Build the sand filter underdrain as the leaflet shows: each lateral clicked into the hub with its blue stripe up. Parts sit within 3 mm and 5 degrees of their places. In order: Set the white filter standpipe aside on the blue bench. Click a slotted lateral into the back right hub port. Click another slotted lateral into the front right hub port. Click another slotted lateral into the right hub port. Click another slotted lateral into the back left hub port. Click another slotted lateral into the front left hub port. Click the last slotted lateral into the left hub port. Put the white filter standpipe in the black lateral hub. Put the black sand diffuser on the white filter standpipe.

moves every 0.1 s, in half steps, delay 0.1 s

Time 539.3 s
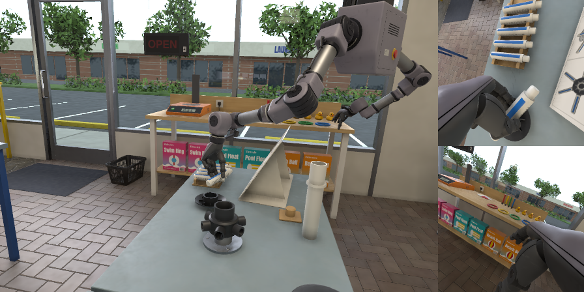C515 R701574708475593528510474596096t515488623i526605624m505606625r484606622l460602603e766493631 L504601513530581449557442442020t515471624i522437625m505436626r488458556l472461551e568519484

L547506392491464499500
L553506396492462497500
L558508399492460497500
L563508403491460499500
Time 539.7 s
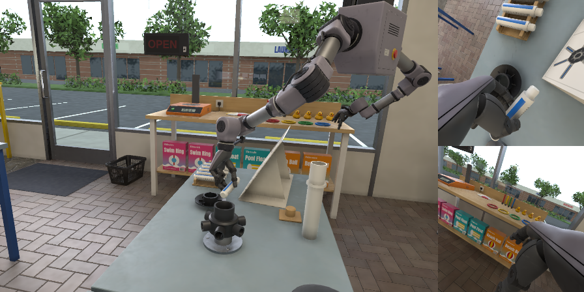C515 R701574708475593528510474596096t515488623i526605624m505606625r484606622l460602603e766493631 L514603491544577454569439462020t515471624i522437625m505436626r488458556l472461551e569504469

L567508408491462499500
L569510416491462499500
L568514421491460499500
L568516425493460500500
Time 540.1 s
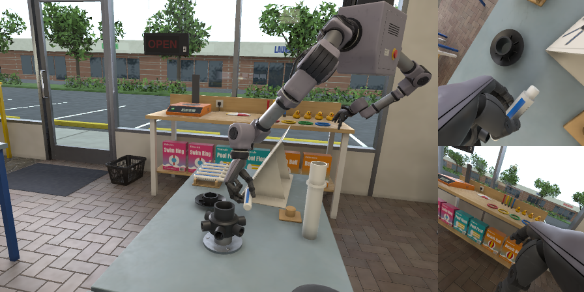C515 R701574708475593528510474596096t515488623i526605624m505606625r484606622l460602603e766493631 L529604472556575464576436487020t515471624i522437625m505436626r488458556l472461551e570491461

L566516424492460502500
L562518423492460504500
L553518422492462504500
L541516422491462506500
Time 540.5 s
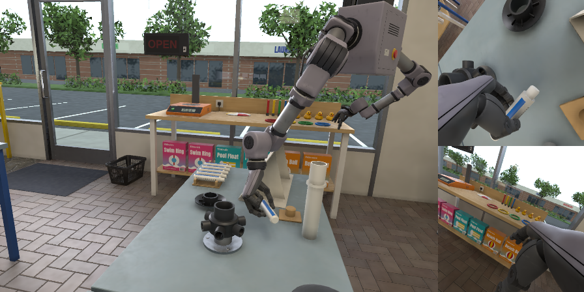C515 R701574708475593528510474596096t515488623i526605624m505606625r484606622l460602603e766493631 L543608456564574477577438513020t515471624i522437625m505436626r488458556l472461551e575488457

L528514415490462508500
L512510411492462509500
L494504409492464512500
L475496406492464516500
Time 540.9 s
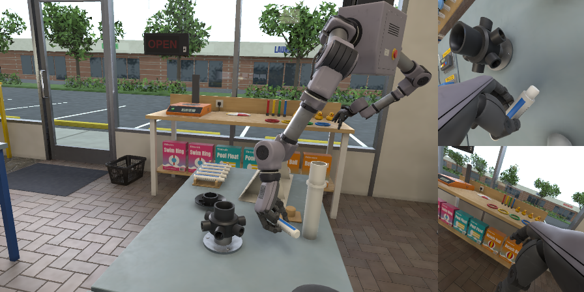C515 R701574708475593528510473596096t515488623i526605624m505606625r484606622l460602603e766493631 L549611440565576491573443537020t515471624i522437625m505436626r488458556l472461551e580490455

L461492404492466519500
L450490410493468522500
L445490421493472522500
L449498446493480517500
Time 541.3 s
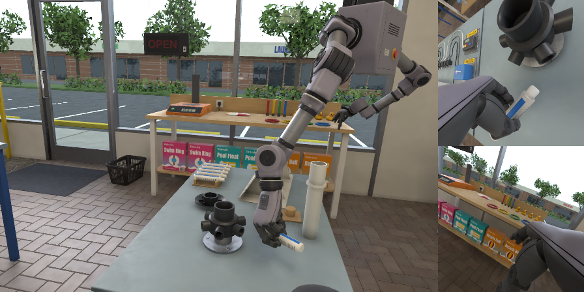C515 R701574708475593528510474596096t515488623i526605624m505606625r484606622l460602603e766493631 L542610421555583503567454558020t515471624i522437625m505436626r488458556l472461551e579495458

L460508470495488514500
L478510490m500517492r500499499l500499499
hold
L498502499498500499500
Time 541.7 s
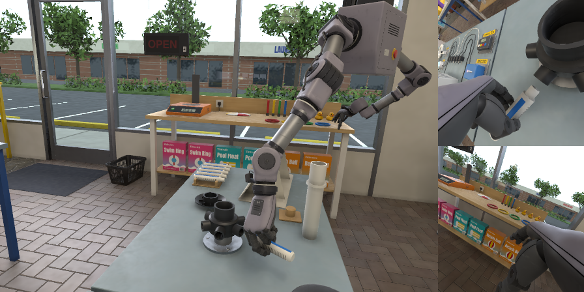C515 R701574708475593528510473596096t515488623i526605624m505606625r484606622l460602603e766493630 L533611414547588506565461566020t515471624i522437625m505436626r488458556l472460551e576503464

hold
hold
hold
hold
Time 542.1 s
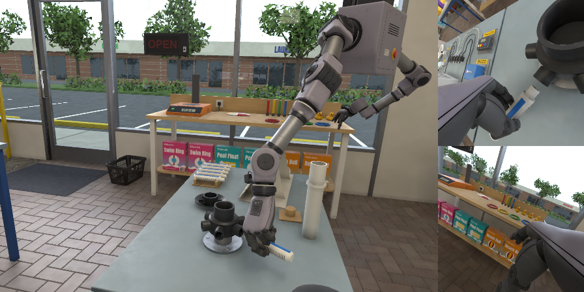C515 R701574708475593528510473596096t515488623i526605624m505606625r484606622l460602603e766493630 L533611414547588505565461566020t515471624i522437625m505436626r488457555l472460550e575504465

L494498501503500499500
L489500505507498497500
L486500507509498497500
L489500509509498497500
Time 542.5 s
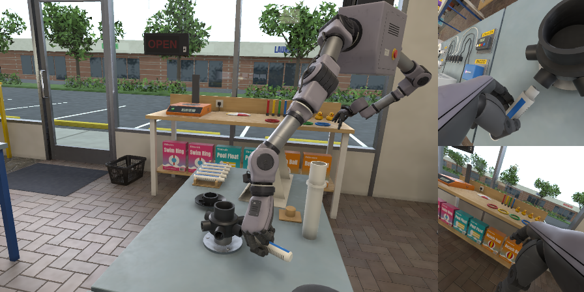C515 R701574708475593528510473596096t515488623i526605624m505606625r484606622l460602603e766493630 L532611414548587508564459565020t515471624i522437625m505436626r488457555l472460550e574505467

L490500510
L488500511
L487500513
L485498514
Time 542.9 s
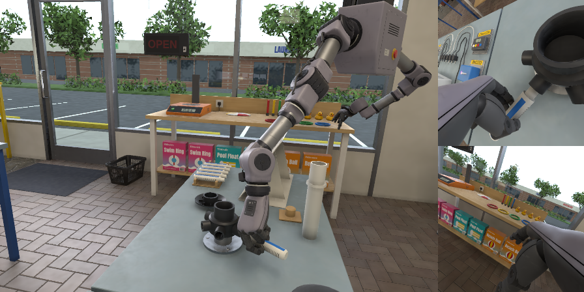C515 R701574708475593528510473596096t515488623i526605624m505606625r484606622l460602603e766493630 L530611416549587511563456564020t515471624i522437625m505436626r488457555l472460550e569508472

L485500514
L485500512
L484500513
L484500513
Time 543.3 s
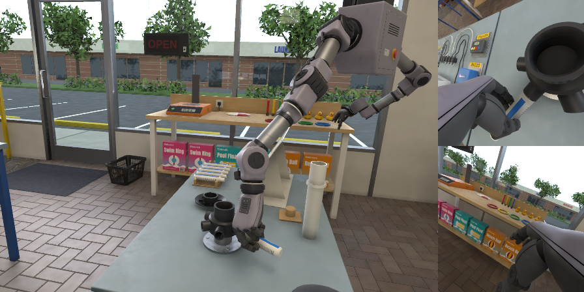C515 R701574708475593528510473596096t515488623i526605624m505606625r484606622l460602603e766493630 L527611419549586511563456564020t514471624i522437625m505436626r488457555l472460550e568508472

L482500517
L478500521
hold
hold
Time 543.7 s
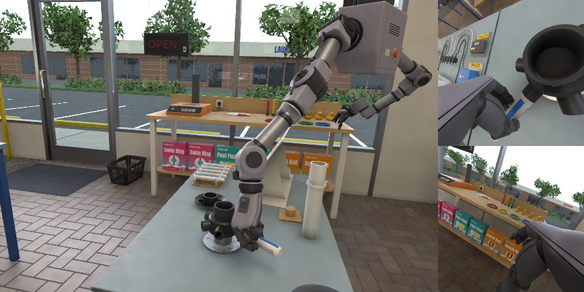C515 R701574708475593528510474596096t515488623i526605624m505606625r484606622l460602603e766493631 L526611420550586511562456565020t512471624i522437625m505436625r488457555l472460550e568509473

L489502509t507469488i499513496
L496502502
L501500498
L506500494
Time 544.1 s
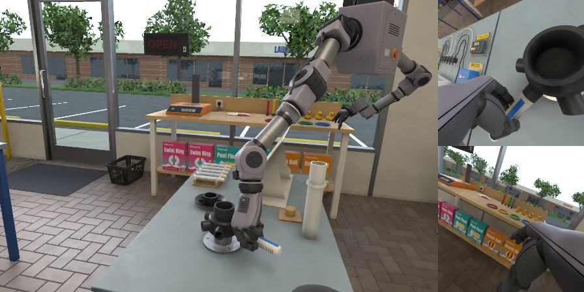C515 R701574708475593528510474596096t515488623i526605624m505606625r484606622l460602603e766493630 L526611419549586511562456565020t513472624i522437625m505436625r488457555l472460550e568508473

L506502494
hold
hold
hold
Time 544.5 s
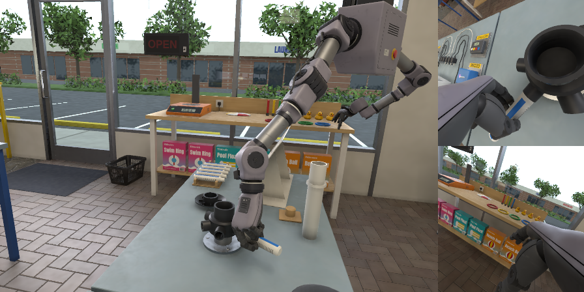C515 R701574708475593528510473596096t515488623i526605624m505606625r484606622l460602603e766493630 L527611419549587512563456564020t515472624i522437625m505437625r488457555l472460550e568508472

L503502499t502484495i500506498m500509496
L499502502t499500500i500501500m500501500
Lt500501500i500499500m500499500
hold
Lt501500500i500499500m500499500
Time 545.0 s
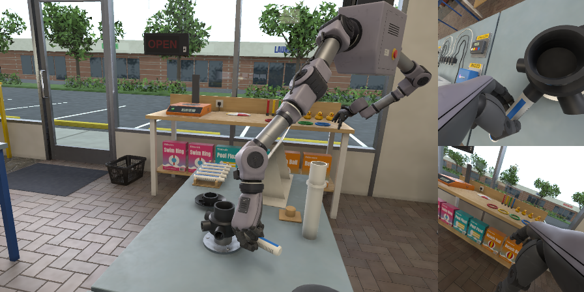C515 R700574708475593528510473596096t515488623i526605624m505606625r484606622l460602603e766493630 L526611419549587511563456564023t514474625i522436625m505436626r488457555l472460550e568508472

Li500499500m500499500
Lt500504500i500495500m500495500r500500501
Lt500505499i501494500m500493500r500502505l500501504
Lm500495500r500503506l500501505
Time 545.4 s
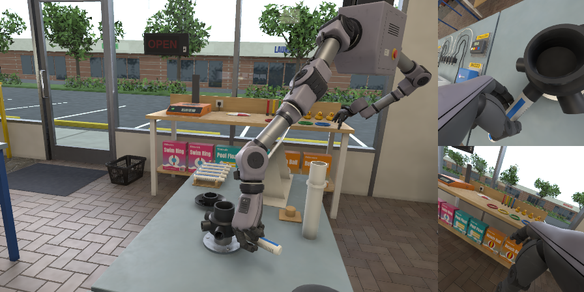C515 R701574708475593528510473596096t515488623i526605624m505606625r484606622l460602603e766493630 L527611419549587511563456564029t515476625i522433625m505432625r488457556l472460550e568508473

L494490498t500501500r500502507l500501505
L488476497i500499500r500501506l500501504
L480456494501502498500l500501504
L477444494502504497500t500499500l500501503
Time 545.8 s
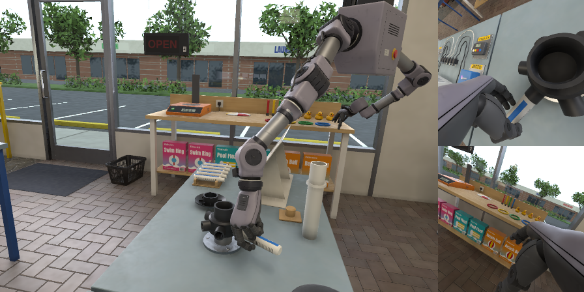C515 R701574708475593528510473596096t515488623i526605624m505606625r484606622l460602603e766493631 L525608419549587511563456564035t515479624i523429625m505428625r489460565l473461557e568506470

L491444503506510492500l500501502
L514450515510520482500
L535466524513526477500
L544478532514528476500
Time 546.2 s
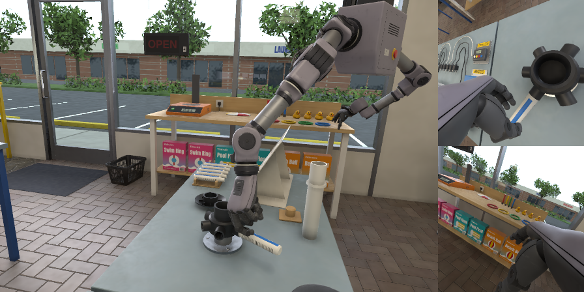C515 R701574708475593528510474596096t515488623i526605624m505606625r484606622l460602603e766493631 L525597420557582509565448556034t515478624i523429625m505428625r489460566l473462559e567492463

L545488537514530476500
L546496543515530474500
L543504551516530477500
L540508559515530478500
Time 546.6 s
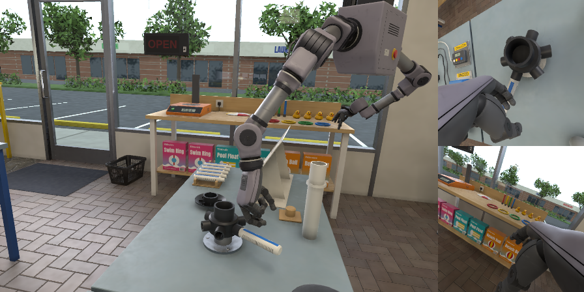C515 R701574708475593528510473596096t515488623i526605624m505606625r484606622l460602603e766493630 L535595428571570503565433536034t515478624i523429625m505428625r489460566l473462559e564482460

L534514567515532481500
L528518577516534484500
L519522586515536486500
L508522588514536490500
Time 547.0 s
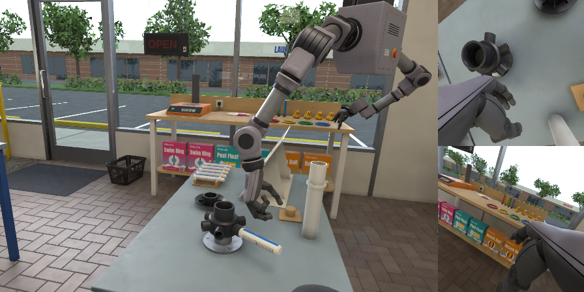C515 R701574708475593528510473596096t515488623i526605624m505606625r484606622l460602603e766493630 L542597442579561492561422513034t515478624i523429625m505428625r489460566l473462559e563480460

L497522594515536496500
L488520596514536500500
L478518596513536502500
L470514598514536505500
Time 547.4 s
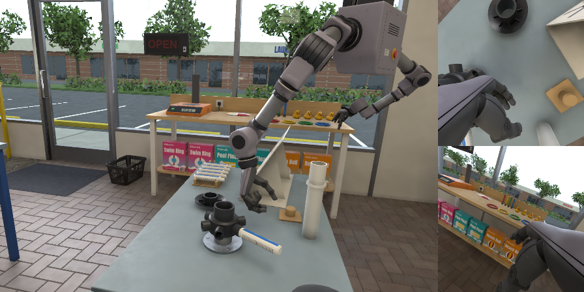C515 R701574708475593528510473596096t515488623i526605624m505606625r484606622l460602603e766493630 L541602460577560477560420490034t515478624i523429625m505428625r489460566l473462559e565485461

L462510600514538505500
L459506596513538506500
L454506597513538506500
L451502597513536506500
